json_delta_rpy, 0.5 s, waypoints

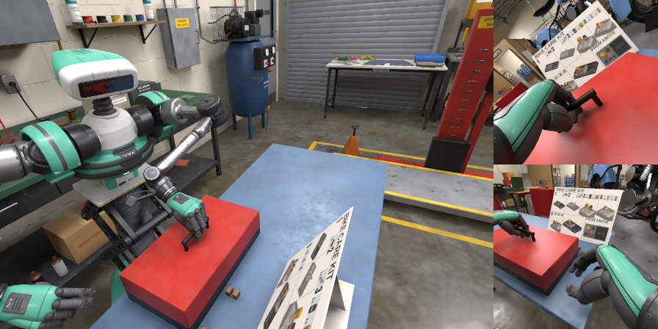R 451 -370 140, -3 63 -78, 95 26 18, 20, tips 15 29 124, 23 65 125, 7 64 125, -10 40 66, -21 39 60. L 525 -83 114, 38 -3 -92, -92 -4 -38, 0, tips 14 -54 118, 21 -55 125, 5 -40 118, -10 -43 56, -22 -42 51. Base. Camera 983 -445 663, -51 70 -49, 82 56 -5

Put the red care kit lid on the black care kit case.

{"right": {"position": {"x": -1.2, "y": 0.6, "z": 0.8}, "rotation": {"roll": 0.0, "pitch": -0.1, "yaw": 0.0}, "thumb": {"thumb_x": -0.2, "thumb_y": -0.7, "thumb_z": 0.1}, "index": {"index_x": -0.2, "index_y": 0.3, "index_z": 0.0}, "middle": {"middle_x": -0.1, "middle_y": 0.5, "middle_z": 0.1}, "ring": {"ring_x": 0.0, "ring_y": 0.0, "ring_z": 0.2}, "little": {"little_x": 0.2, "little_y": 0.0, "little_z": 0.0}}, "left": {"position": {"x": -0.3, "y": 0.6, "z": 13.1}, "rotation": {"roll": -0.4, "pitch": -0.5, "yaw": 0.0}, "thumb": {"thumb_x": 5.0, "thumb_y": -18.0, "thumb_z": -11.0}, "index": {"index_x": -1.0, "index_y": 18.6, "index_z": -8.4}, "middle": {"middle_x": 0.0, "middle_y": 1.0, "middle_z": 0.1}, "ring": {"ring_x": -0.1, "ring_y": 0.1, "ring_z": -0.1}, "little": {"little_x": 0.5, "little_y": 0.0, "little_z": 0.1}}, "base": {"forward": 0.1, "left": 0.1, "turn_left": 0.0}}
